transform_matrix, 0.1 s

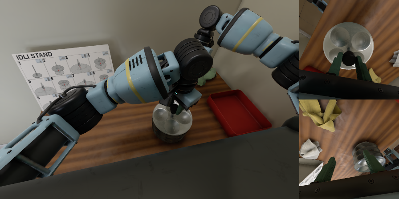R 545 -265 205, -23 33 -92, -81 -59 -1, 70. L 368 -152 195, 2 1 -100, 91 41 2, 33. Base. Camera 155 -14 564, 58 -12 -80, -20 -98 0
right matrix: 0.546 -0.805 -0.231 0.545 -0.735 -0.593 0.329 -0.265 -0.402 -0.010 -0.916 0.205; gripper: 0.070
left matrix: -0.406 0.914 0.016 0.368 0.914 0.406 0.005 -0.152 -0.002 0.017 -1.000 0.195; gripper: 0.033
base: 0.000 0.000 0.000

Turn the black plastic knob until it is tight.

left matrix: -0.142 0.990 0.017 0.369 0.990 0.142 0.000 -0.152 -0.002 0.017 -1.000 0.195; gripper: 0.027
